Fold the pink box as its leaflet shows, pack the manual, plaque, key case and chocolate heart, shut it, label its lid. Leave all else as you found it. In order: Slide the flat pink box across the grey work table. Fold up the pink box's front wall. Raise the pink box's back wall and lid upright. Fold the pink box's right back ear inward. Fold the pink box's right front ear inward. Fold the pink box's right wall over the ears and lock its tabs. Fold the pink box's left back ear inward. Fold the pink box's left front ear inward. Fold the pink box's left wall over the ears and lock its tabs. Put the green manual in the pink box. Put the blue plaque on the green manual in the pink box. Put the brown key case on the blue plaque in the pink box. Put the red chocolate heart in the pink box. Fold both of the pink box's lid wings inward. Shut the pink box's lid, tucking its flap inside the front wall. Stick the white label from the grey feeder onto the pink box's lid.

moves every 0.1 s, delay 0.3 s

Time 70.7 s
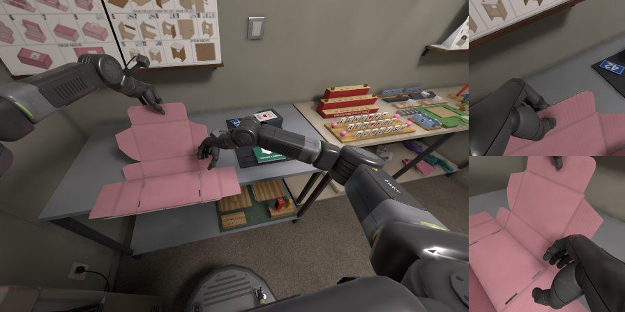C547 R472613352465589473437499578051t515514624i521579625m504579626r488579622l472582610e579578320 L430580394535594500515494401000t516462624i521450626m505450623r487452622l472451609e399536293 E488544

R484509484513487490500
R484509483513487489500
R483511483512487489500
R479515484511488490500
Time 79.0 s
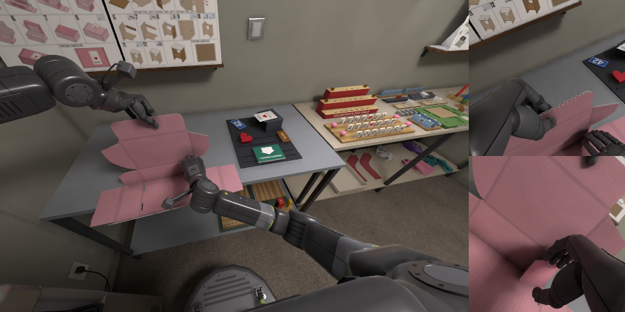C547 R457624351478585548465447577050t515515625i521579625m504580625r488579622l472582610e551618293 L437573362534594507518501402000t516462624i521450625m504450623r487452621l473452609e379525270 E488544

hold
hold
L501504500
hold
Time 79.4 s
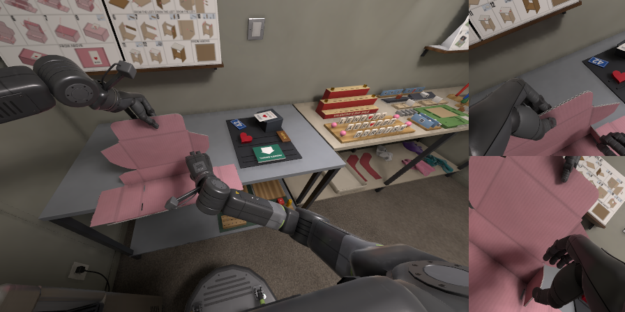C547 R464613346478585549465447577050t515515625i521579625m504580625r488579622l472582610e556618295 L436573362534594507518501402000t516462624i521450625m504450623r487452621l473452609e379525270 E488544

R501499500
R504499499499499500500t500497500i500503500m500503500r500503500l500502500
R517501496498493498500t500492500i500508500m500508500r500509500l500508499
R532502493496486496500t500486500i500514500m500514500r500514500l501509499
R542503491495482496500t500483500i500517500m500517500r500517500l501511497 Lt504464481
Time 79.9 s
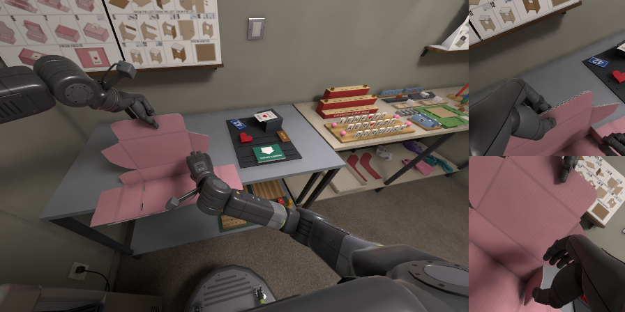C547 R464613346478585548465447577050t515515625i521579625m504579625r488579622l472582610e556618295 L436573362534594507518501402000t516462624i521450625m504450623r487452621l473452609e379525270 E488544

R543503490495481496500t500482499i500518500m500518500r500514500l500512495e566475506
R542503489494480495500t500486498i500513499m500514500r500513500l499512494
R541503489494480495500r500509500
R541503489494481496500
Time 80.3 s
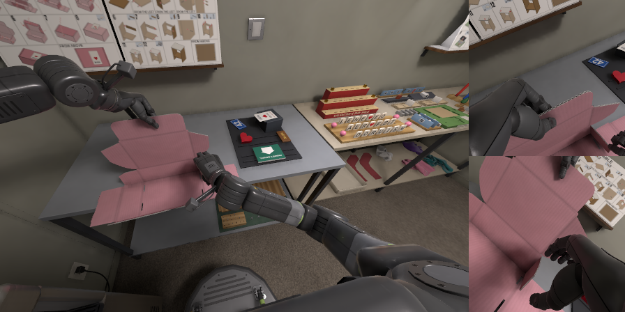C547 R476615342474588540449453572082t515499625i521595625m504595626r487596622l473594608e578612296 L436573362534594507518501402000t516462624i521450625m504450623r487452621l473452609e379525270 E488544

R541504487495481496500
R538506479496481498500
R534510469498482500500
R530514460499484502500
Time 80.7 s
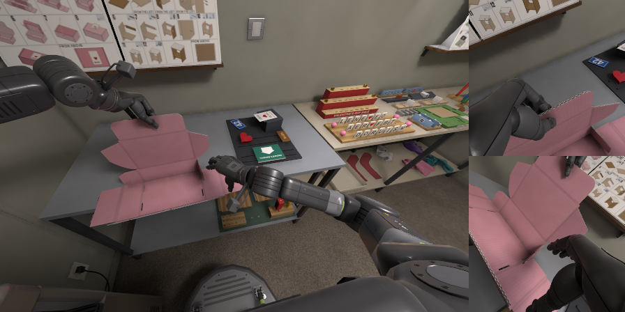C547 R492617337471592526428462558096t515488623i521606624m504606626r487607622l472604602e601597295 L436573362534594507518501402000t516462624i521450625m504450623r487452621l473452609e379525270 E488544

R523517457501486503500
R514525461502492504500
R506533468502499505500
R496538477501507505500
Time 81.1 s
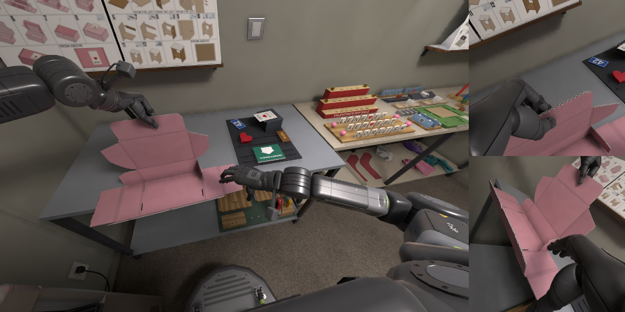C547 R504621324466593517417462541096t515488623i521606624m504606626r487607622l472604602e618584285 L436573362534594507518501402000t516462624i521450625m504450623r487452621l473452609e379525270 E488544

R489540484502513504500 Lt504464481r501504498
R484535487502518503500
R484526491501519502500
R486508506500512500500
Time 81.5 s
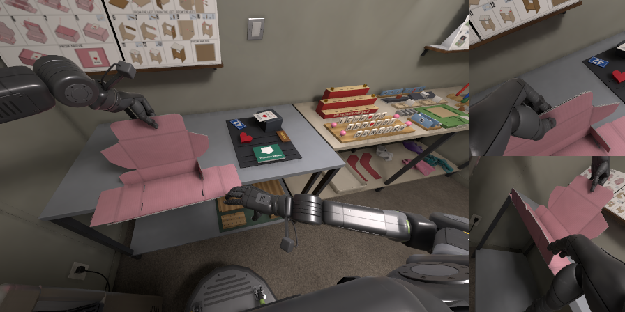C547 R505633313461590520420456540096t515488623i521605624m504606626r487607622l472604602e617596270 L436573362534594507518501402000t516462624i521450625m504450623r487452621l473452609e378525270 E488544

R490493524499504498500
R492484535498498497500
R493483536497496496500
R492481535497495496500
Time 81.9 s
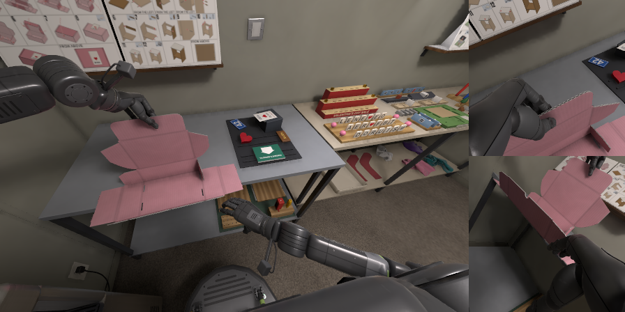C547 R500641313464589528430454554096t515488623i521605624m504606626r487607622l472604602e608610261 L436573362534594507518501402000t516462624i521450625m504450623r487451621l473452609e379525270 E488544

R490481534497494496500m499501499
R484483531496492493500
R477484527494491490500m499502499
R469485518493491488500l500499501
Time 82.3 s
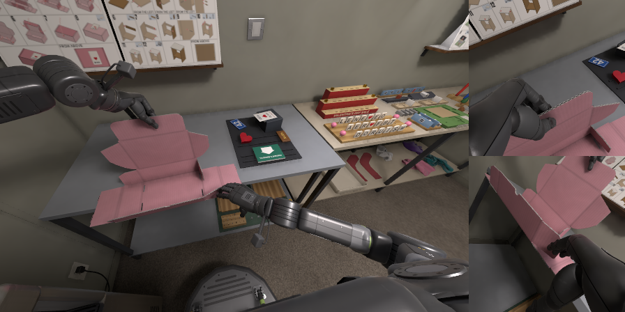C547 R497636324467591524425459552096t515488623i521605624m505605626r487607622l472604602e606606275 L436573362534594507519501402000t516462624i521450625m504450623r487451621l473452609e379525270 E488544

R465485507493493487500
R465488493494496488500i500502499l500501500
R468490482495499490500e457501525
R473495473496503493500i501503499e463506514
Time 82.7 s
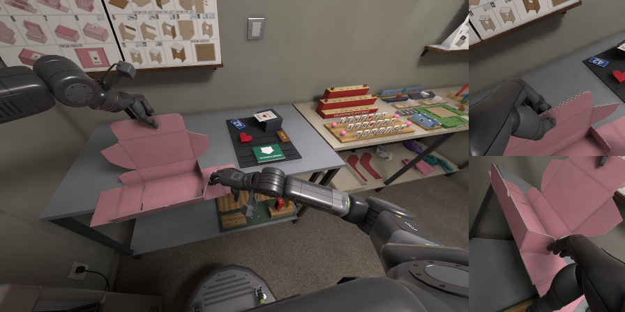C547 R488629334478597512415474545096t515488623i521604625m504607625r487607622l472604602e592600300 L436573362534594507519501402000t516462624i521450625m504450623r487451621l473452609e379525270 E488544

R479499468497505494500
R486505464498507497500i501505498
R492505466499507499500i501504498
R499489484
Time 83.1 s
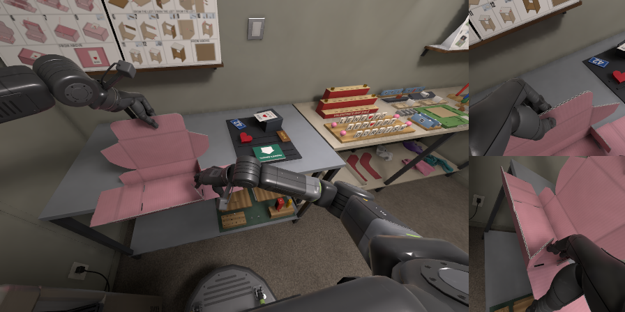C547 R476626327490599505412489547096t515488623i521603625m504607625r487607622l472604603e577602307 L436573362534594507519501402000t516462624i521450625m504450623r487451621l473452609e379525270 E488544

R504470504
R516464520502501502500
R528473525504503505500
R541486528506504509500i500502499
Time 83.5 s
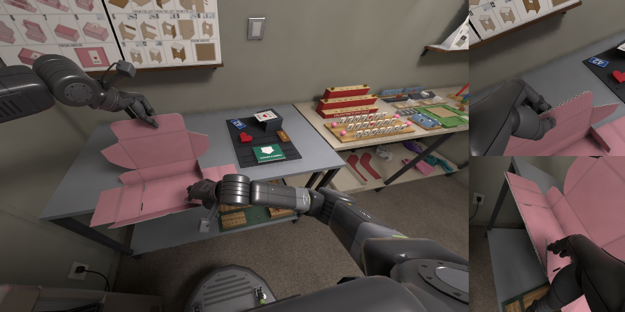C547 R473627317492600504416491553096t515488623i521605624m504607625r487607622l472604603e573606305 L436573362534594507518501402000t516462624i521450625m504450623r487451621l473452609e379525270 E488544

R548497527507505511500
R552503525509507512500 Lt503464481i497523488m500505498r501503499l500501500
R549506521509509512500i500503499
R537509508509512510500
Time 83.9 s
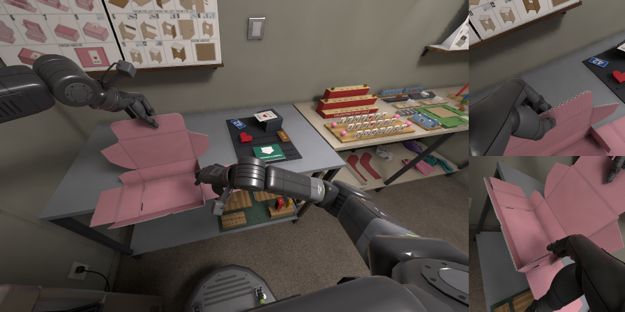C547 R485616328485598511419481556096t515488623i521603625m504607625r487607622l472604603e589599302 L436573362534594507518501402000t516462624i521450625m504450623r487451621l473452609e379525269 E488544

R525512495509515507500
R516514484509517506500
R513514482509518506500
R512514481509518506500e497527450
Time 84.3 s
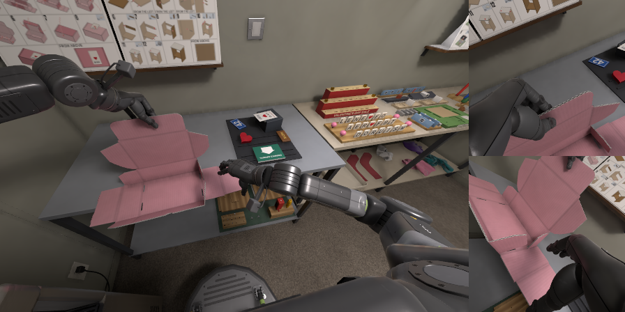C547 R501618334473593526431463562096t515488623i521604625m504607625r487607622l472604603e606600286 L436573362534594507519501402000t516462624i522450626m504450624r487451621l473452609e378525270 E488544

R512513481509518505500
R511513481508518505500
R511514481508518506500 Li496522489m501504498l501501499
R511515481508518506500
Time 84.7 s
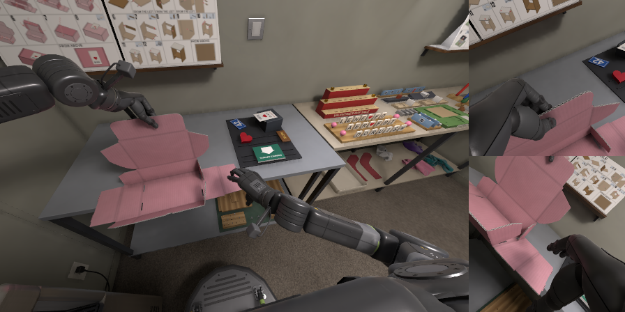C547 R507624328474586543451450571096t515488623i521604625m504607625r487607622l472604603e606610266 L436573362534594507519501402000t516462624i522450626m504450624r487451621l473452609e379525270 E488544

R511514482508517505500
R507509489506512503500
Li496523488m500505497
hold
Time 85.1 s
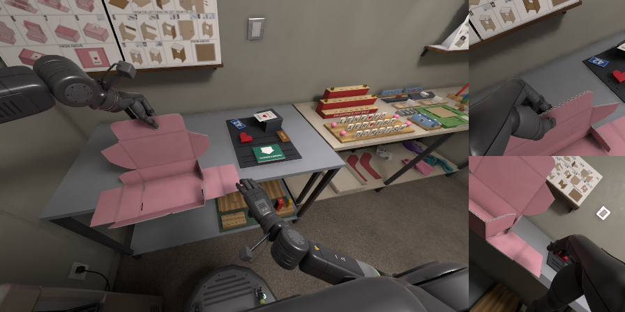C547 R511629321479579558473439574096t515488623i521604625m504607625r487607622l472604603e600617244 L436573362534594507519501402000t516462624i522450626m504450624r487451621l473453608e379525270 E488544

hold
hold
hold
hold
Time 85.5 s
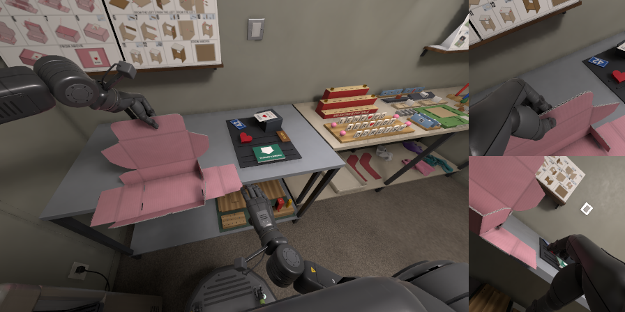C547 R513630319483576562479435573096t515488623i521604625m504607625r487607622l472604603e598618240 L436573362534594507519501402000t516462624i522450626m504450623r487451621l473453608e379525270 E488544

R500500501
hold
hold
R500500501
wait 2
R501502502500501500500e500500503
R502507505501502500500e500500504
R504515510504504501500e499501506
R505521513506505502500e498502506
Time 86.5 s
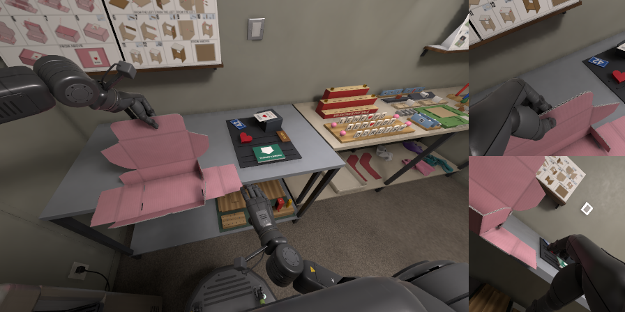C547 R512631320483576562479435573096t515488623i521604625m504607625r487607622l472604603e598618240 L436573362534594507519501402000t516462624i522450626m504450623r487451621l473453608e379525270 E488544

R505526515508505502500e498502508
R505529515511504503500e497502510
R504530514512502503500e497502511
R503531511513498504500e497503512
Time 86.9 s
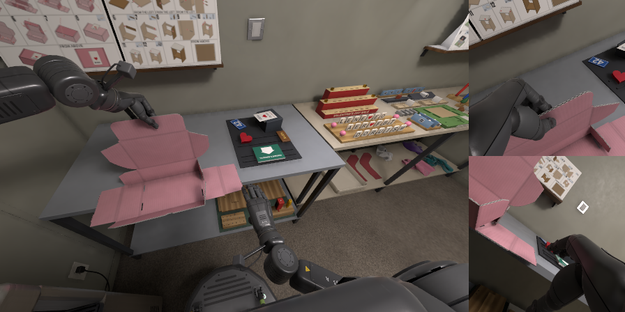C547 R514637324485572568484431571096t515488623i521604625m504607625r487607622l472604603e598619243 L436573362534594507519501402000t516462624i522450626m504450623r487451621l473453608e379525270 E488544

R500531507513494504500
R499530503511491503500
R497528500509489503500e497501510
R497526497507489502500e497501508
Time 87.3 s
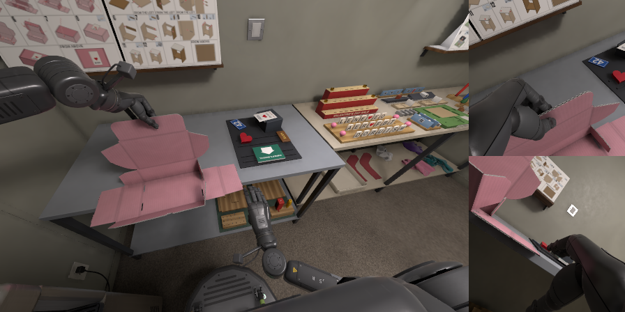C547 R515648329483559579488419558096t515488623i521604625m504607625r487607622l472604603e597620247 L436573362534594507519501402000t516462624i522450626m504450623r487451621l473453608e379525270 E488544

R497521496504490501500e498501506
R498514496502492501500e500500504
R500508498
R500503500500498500500
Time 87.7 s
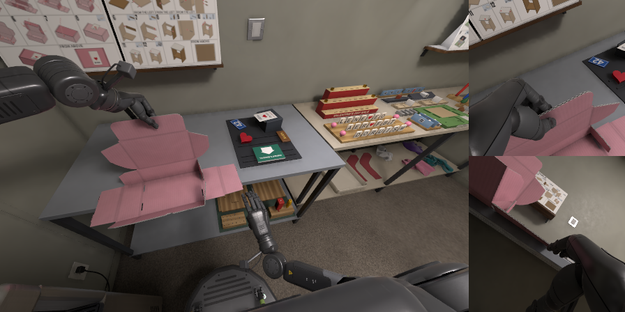C547 R514659328470548582483412545096t515488623i521604625m504607625r487607622l472604603e596620251 L436573362534594507519501402000t516462624i522450626m504450623r487451621l473453608e379525270 E488544

hold
hold
Li496524487
hold
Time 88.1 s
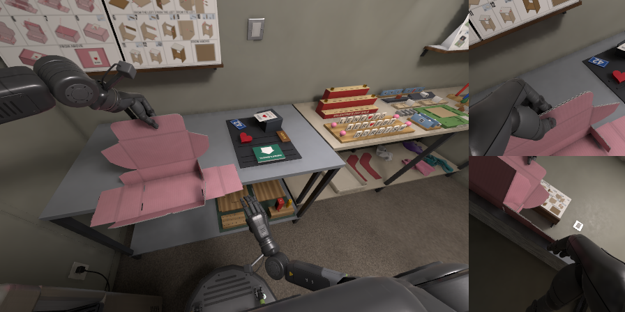C547 R513662328465547581481412543096t515488623i521604625m504607625r487607622l472604603e596620251 L436573362534594507519501402000t516462624i522450626m504450623r487451621l473453608e379525270 E488544

hold
hold
hold
hold
R500500500
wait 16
R498499511
R496498521
R495490525499498501500
R496481520496495502500
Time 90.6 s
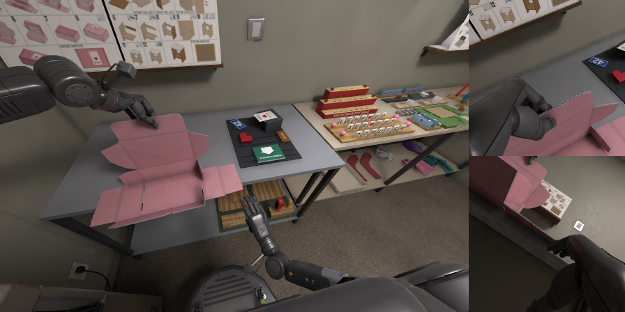C547 R513662328465547581481412543096t515488623i521604625m504607625r487607622l472604603e595620252 L436573362534594507519501402000t516462624i522450626m504450623r488451621l473453608e379525270 E488544

R499467513494492502500
R500456507492490503500
R496452502491488504500
R491453500491488505500
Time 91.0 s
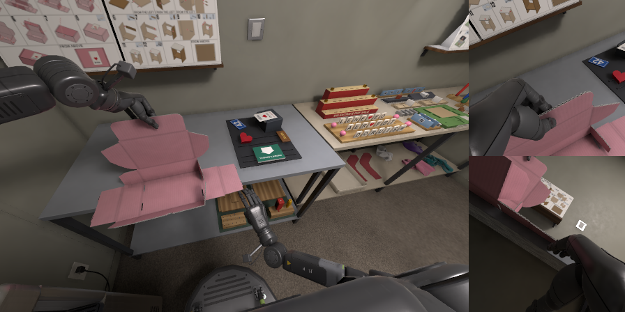C547 R511657336461549578481413545096t515488623i521604625m504607625r487607622l472604603e598618257 L436573362534594507519501402000t516462624i522450626m504450623r488451621l473453608e379525270 E488544

R483456499491490505500
R477459497492493504500i500503499
R469464493494497503500
R465470490497502502500i501504498
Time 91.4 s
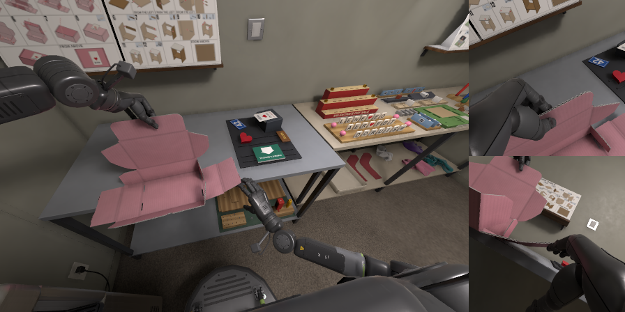C547 R508640336447555565478418552096t515488623i521603625m504607625r487607622l472604603e607611260 L436573362534594507519501402000t516462624i522450626m504450623r488451621l473453608e379525270 E488544

R461478487499508501500e465525503 Lt502465481i496525486m501505497r501502499
R460485485501512499500i501503499e453531497
R459491485503516497500e442534489
R461495486503518496500e434533481
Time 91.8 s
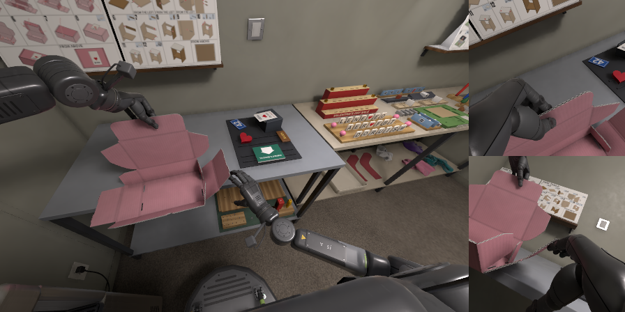C547 R496626333444557560480421558096t515488623i520605624m504607625r487607622l472604603e599617261 L436573362534594507519501402000t516462624i522450626m504450623r488451621l473453608e379525270 E488544

R462496488502519495500e429527479
R464495492500518495500 Lt504463481i497522488r500503499
R471489505494513495500 Li497519490l502505498
R478483517489507495500
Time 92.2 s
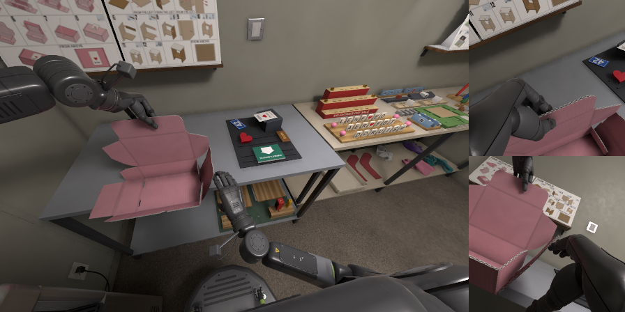C547 R482623328461557572491419559096t515488623i518607624m504607625r487607622l472604603e574629256 L436573362534594507518501402000t514464624i521453624m504450623r488449622l473450609e379525270 E488544

R482482526488501496500i508501500 Lt508460480i498515492m500504498r501507497l503508497
R481486525490497496500i509501500 Lt509460480
R478491518490492494500i509501500 Lm500503498
R478496510490487493500i506502499 Li498519490l500504498
